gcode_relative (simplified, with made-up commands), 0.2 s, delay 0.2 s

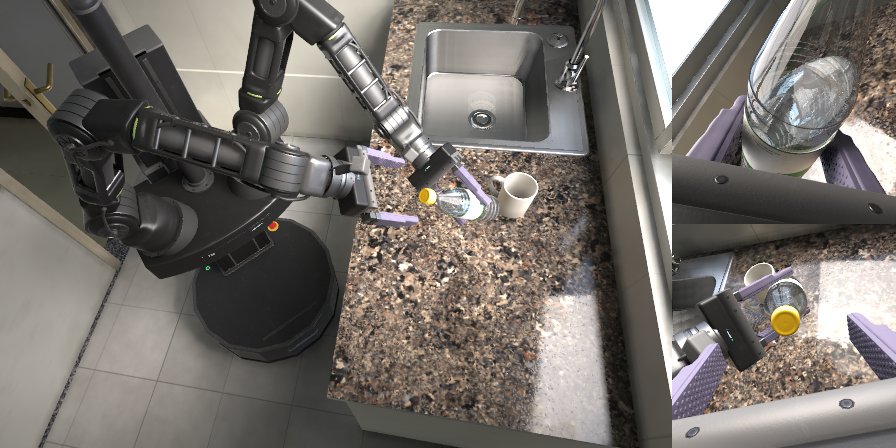R 475 300 305, 25 73 -64, 88 -45 -16, 110. L 541 442 177, 94 10 -33, -21 -60 -77, 59. Camera 812 -9 1001, -45 21 -87, 57 81 -10

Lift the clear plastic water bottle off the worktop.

T1 G91 G1 X-0.4 Y0.3 Z0.6
T2 G91 G1 X0.0 Y0.0 Z0.0 A0.0 B0.0 C0.0 S56.1
